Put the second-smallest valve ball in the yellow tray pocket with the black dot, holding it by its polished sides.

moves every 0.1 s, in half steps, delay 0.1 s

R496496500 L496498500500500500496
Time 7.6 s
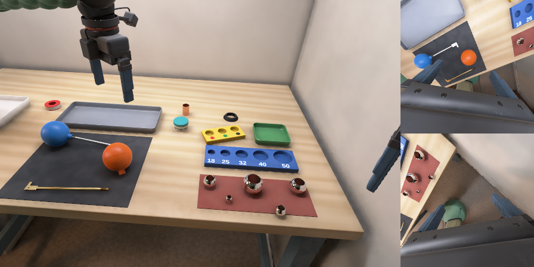C536 R572560301500600500575500433110e554523177 L450565384500600500575500434110e335526431

L508500495
L529504486500498500489
L556510474500496500500
L579516466500494500491
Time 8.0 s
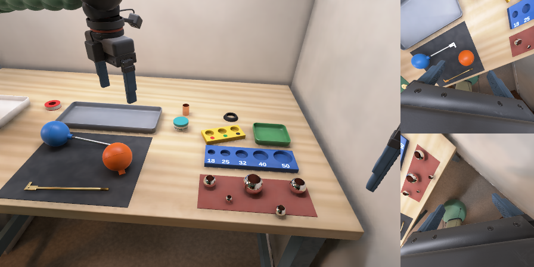C536 R571559301500600500575500433110e554523177 L455566382500600500575500434098e338526431

L591520461500494500500e609502491
L596520460500494498492e612500485
L594518459500494498500
L592518459500494498492
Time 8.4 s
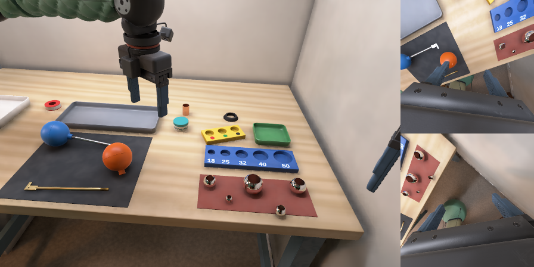C536 R572560301500600500575500433110e554523177 L474570374499600500578500438081e358525429

L594520459500494498500
L594524459500494498491e609512469
L592524459500494498500e601508466
L594526459500492498492
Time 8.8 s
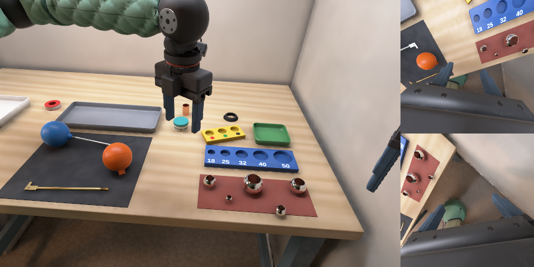C536 R571560301500600500575500433110e554523177 L492575367499600500581500441064e379526424

L591526461500494498500
L591528461500494498492
L589528461500494498500
L589532461500494498496e595520447
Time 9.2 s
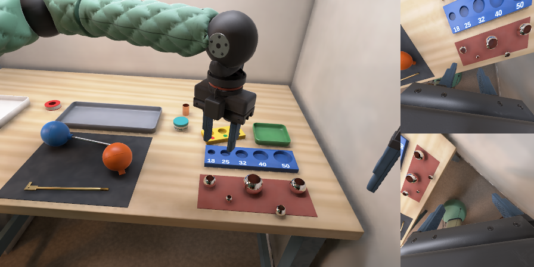C536 R572560301500600500575500433110e554523177 L514582357499600500584500445048e399529416

L591534461502494498500
L589536463502492498500
L585542463500494498500
L581548464500494498500
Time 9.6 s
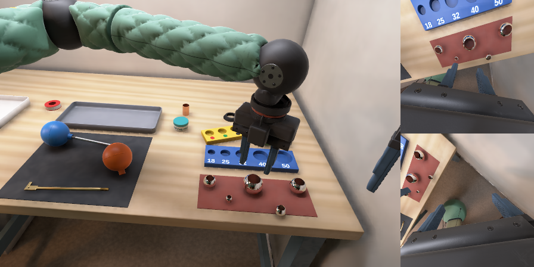C536 R572560301500600500575500433110e554523177 L531589350499600500586501449044e417532405

L571554470500494498500e571536442
L556554476500494498500
L535548487
L515538493500498498500
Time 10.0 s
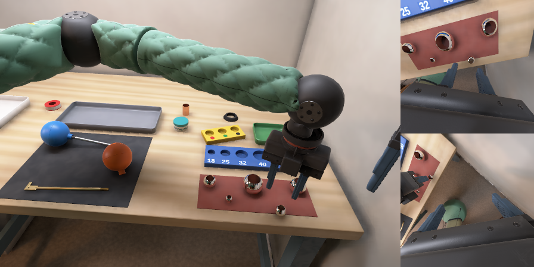C536 R572560301500600500575500433110e554523177 L548601343499600500588501453044e431538395

L502522500
hold
hold
L498496498
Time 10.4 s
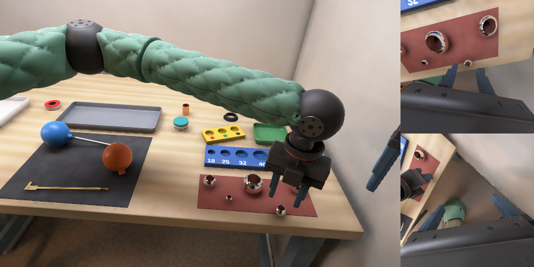C536 R571560301500600500575500433110e554523177 L549606343500600500589500454044e433542393

hold
hold
hold
L494494502
hold
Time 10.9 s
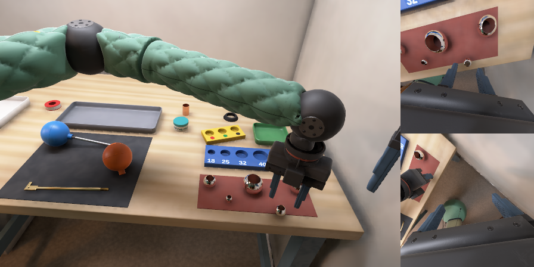C536 R572560301500600500575500433110e554523177 L549606342500600500589500454044e433542393

L496494500
hold
hold
L498506500500488500500
L498518500500474500500
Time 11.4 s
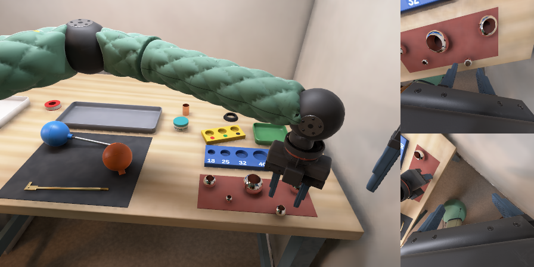C536 R571560301500600500575500433110e554523177 L549605343500600500589500454044e432542393

L498526500500466500500
L498526500502466498500
L498526500502478498500e511518489
L498526500e511518489
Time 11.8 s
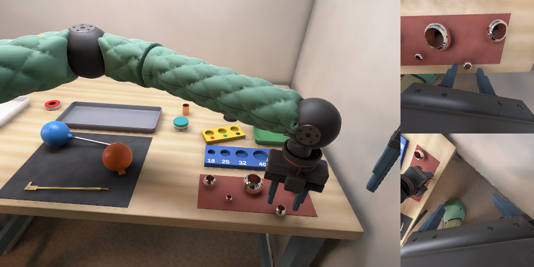C536 R572560301500600500575500433110e554523177 L549611343500600500596500473044e433545393

L498524500
L498516500
L496512500
hold
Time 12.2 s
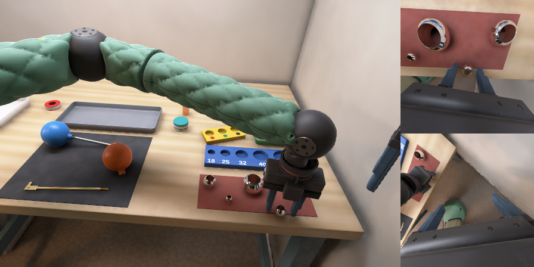C536 R571560301500600500575500433110e554522177 L549616343500600501597500477044e433547393

hold
L496496498500500500460
L496496498500500500460
L498496500500500500460
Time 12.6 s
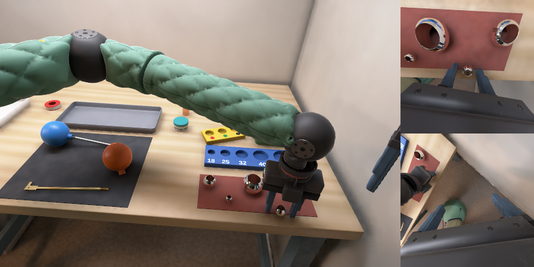C536 R571560301500600500575500433110e554522177 L549617343500600501597500477044e433547393

L498496500500500500476
hold
hold
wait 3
L496482502
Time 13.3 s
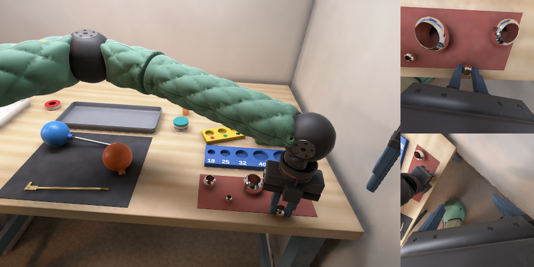C536 R571560301500600500575500433110e554522177 L549617343500600501597500477024e433547393

L496464502
L495448508
L493442515e502478496
L487444539e491482507
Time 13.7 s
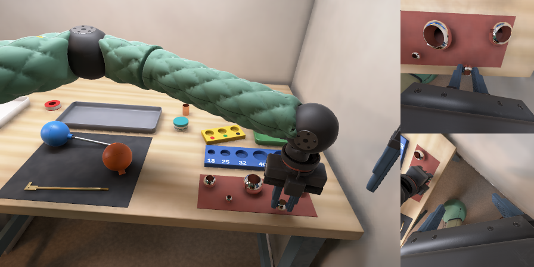C536 R571560301500600500575500433110e554522177 L549611343500600501597500477024e433544393

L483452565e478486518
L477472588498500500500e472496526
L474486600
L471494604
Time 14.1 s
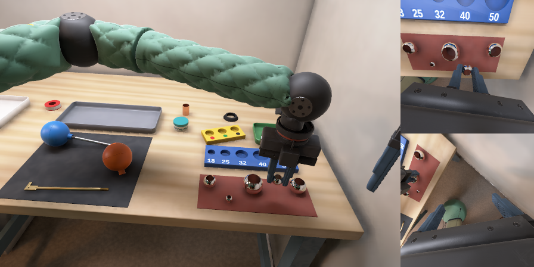C536 R571560301500600500575500433110e554523177 L546602355500600500597500476024e426539399

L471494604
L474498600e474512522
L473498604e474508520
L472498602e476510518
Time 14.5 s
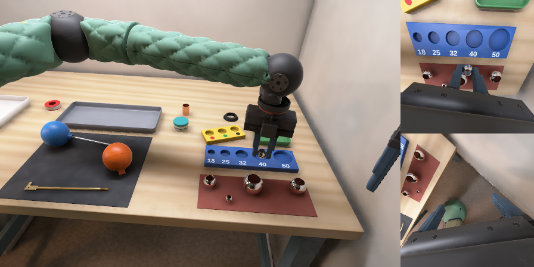C536 R571560301500600500575500433110e554523177 L541602377500600500597500476024e417540407

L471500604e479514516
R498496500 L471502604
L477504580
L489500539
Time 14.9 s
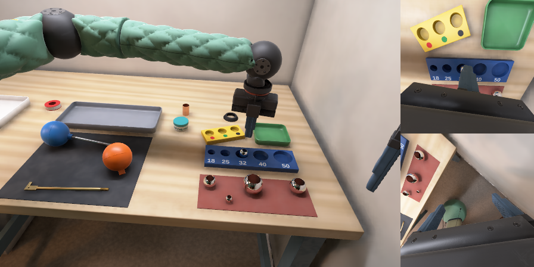C536 R571560301500600500575500433110e554523177 L536602399500600500597500476000e409541412

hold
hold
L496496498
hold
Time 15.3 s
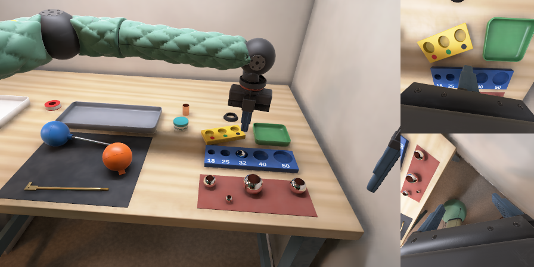C536 R572560301500600500575500433110e554523177 L535603404500600500597500476000e407541413

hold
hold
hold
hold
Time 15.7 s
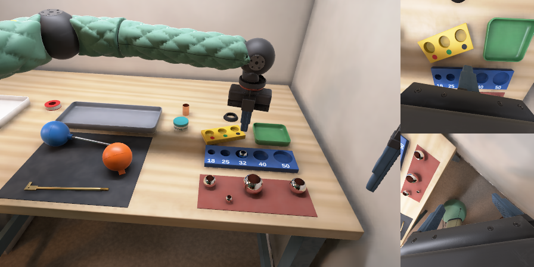C536 R571560301500600500575500433110e554523177 L535603404500600500597500476000e407541413

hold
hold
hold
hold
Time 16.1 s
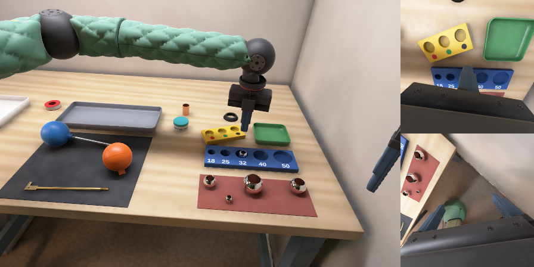C536 R572560301500600500575500433110e554523177 L535603404500600500597500476000e407541413

hold
L497496492500508500538
L497496486500518500500
L496498480500528500500
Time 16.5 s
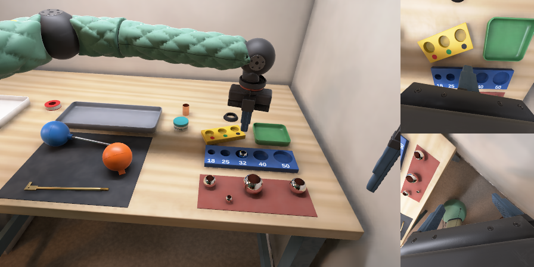C536 R572560301500600500575500433110e554523177 L535603404500600500597500475002e407541413

L494500475500532500500
L494500471500534500500
L496500474500534500500
L496500474500534500500e517508489
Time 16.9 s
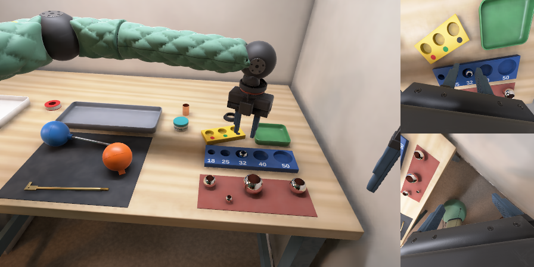C536 R572560301500600500575500433110e554523177 L534603399500600500589500454038e407542413

L496502474500534500500e517508489
L496504476500536500500e517510489
L496508476500536500500
L496512478500534500500
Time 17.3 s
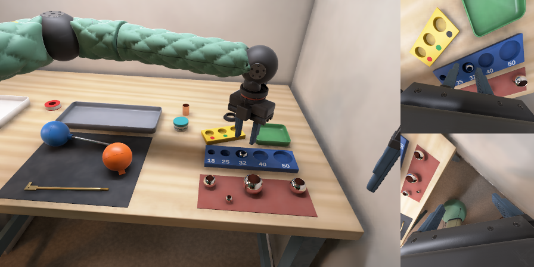C536 R572560301500600500575500433110e554523177 L534604393500600500574500433038e408542413

L495514482500534500500
L495516488500530500500
L496514494500524500500
L496520498500514500500
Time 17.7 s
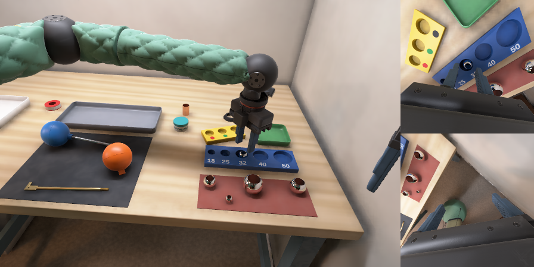C536 R572560301500600500575500433110e554523177 L534608390500600500556500417038e408545413

L498524500
L498524500e513518491
L498518498
L496508500
